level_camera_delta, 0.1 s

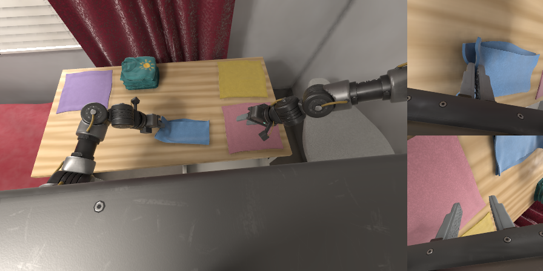R 170 656 358, -50 82 28, -85 -53 4, 46. L -192 718 366, 42 87 27, 91 -41 -7, 4. Base. Camera 1615, 0 91 40, 100 0 0

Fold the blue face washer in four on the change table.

R500500500 L507488500503500503496 B500500500
